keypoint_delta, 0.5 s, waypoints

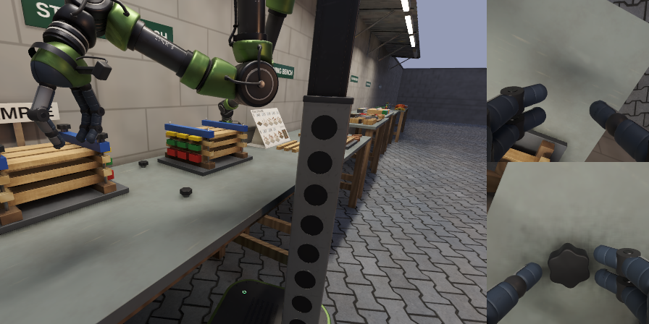R -90 321 1524, 1 100 0, 3 0 -100, 46, tips 0 -32 146, 12 31 147, -12 31 147. L -301 95 450, 0 100 0, -25 0 -97, 37, tips 0 28 145, 12 -26 146, -12 -27 147. Base. Camera 354, 1 28 96, 100 -4 0

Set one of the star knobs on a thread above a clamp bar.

R500506500501501472500501527t500508500i500488500m500490500 L500500500499500496501500504t500500500i500501500m500500500 B500500500
